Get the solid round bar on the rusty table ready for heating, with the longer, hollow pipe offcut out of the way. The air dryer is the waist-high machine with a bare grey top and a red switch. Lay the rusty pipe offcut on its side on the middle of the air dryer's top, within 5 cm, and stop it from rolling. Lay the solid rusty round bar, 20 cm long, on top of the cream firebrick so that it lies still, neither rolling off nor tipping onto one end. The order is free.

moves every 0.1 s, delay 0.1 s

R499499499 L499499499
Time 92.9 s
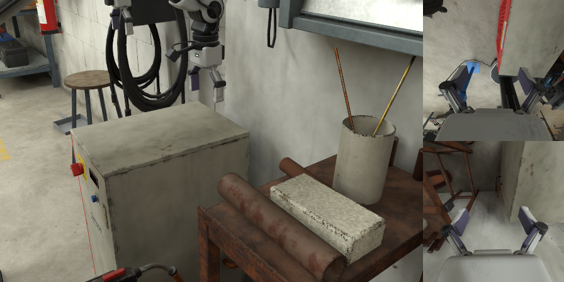C526 R494590496500600500442500582096e435501454 L422570598500600500558500418096e359494553

R501499496500498500500
R505498491501495499500
R512496483502491499500
R519494474503486500496
R524494466503483500500
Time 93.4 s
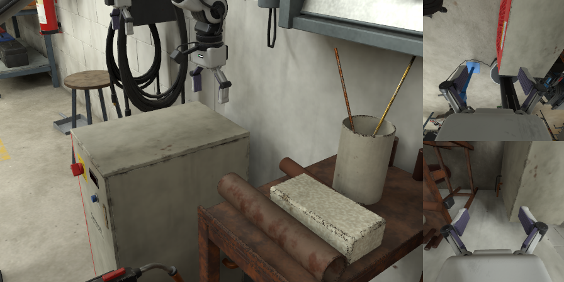C526 R498588490500600502433498574095e438501449 L422570598500600500558500418096e359494553

R525495462503481499490
R524496461503480498500
R523496459503480498494
R521497458502481498500
R520498457502480498494
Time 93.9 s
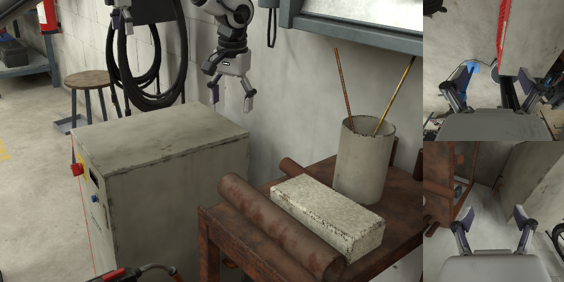C526 R511587471500600508412496547079e446501432 L422570597500600500558500418096e359494553

R519500456502480498500
R518502455502480498494
R516503454502481497500
R514504452502480497495
R512505452502480497500
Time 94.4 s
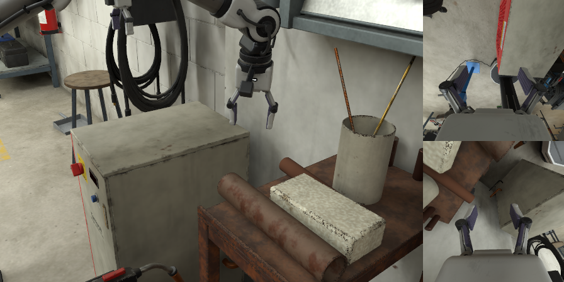C526 R521588448500599513401498513061e451505414 L422570597500600500558500418096e359495553

R510507452502480497500
R508508451501481496500
R507509451501481496500
R505510451501481496500
R503512450502480497500
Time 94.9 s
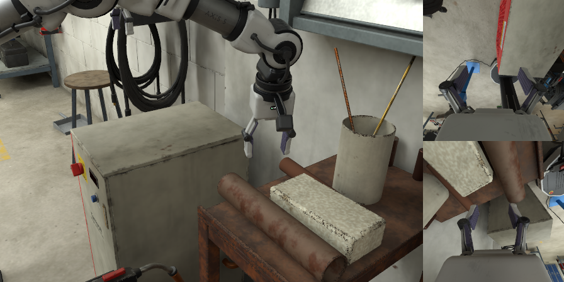C526 R526593423500599517402504479061e453510396 L422570597500600500558500418096e359495553

R500513450502480497500
R498514451501481496500
R497512458501484496500
R497509470500488497500
R497506480500492498500
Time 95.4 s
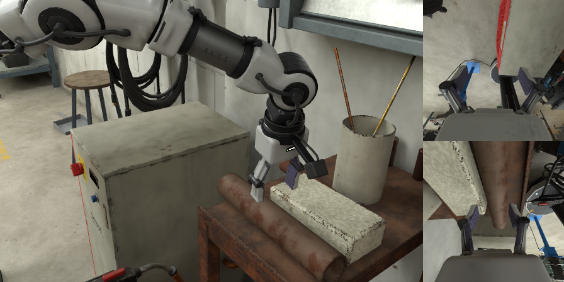C526 R526600401500598521413510451061e453517380 L422570597500600500558500418096e359495553

R497504488500495499500
R497501493500497500500
hold
hold
R498499500
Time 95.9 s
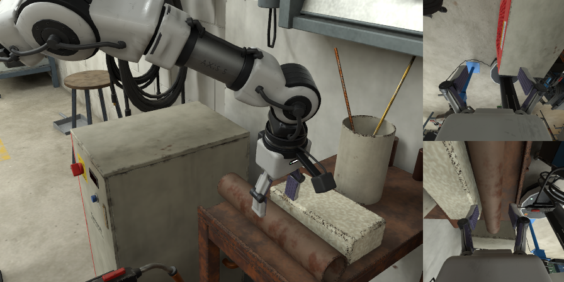C526 R526602397499598521416510447061e453518378 L422570597500600500558500418096e359495553

hold
R498500501
R499506502
R499514503
R499520504
R499521504
R498518504
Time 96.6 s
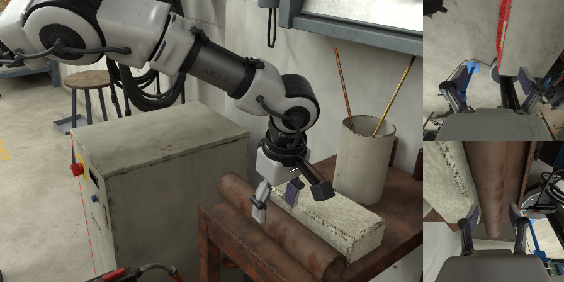C526 R526608399499598521416510447061e455522381 L422570597500600500558500418096e359495553

R498516503
R497514503
R496516502
R496516502
R496516501
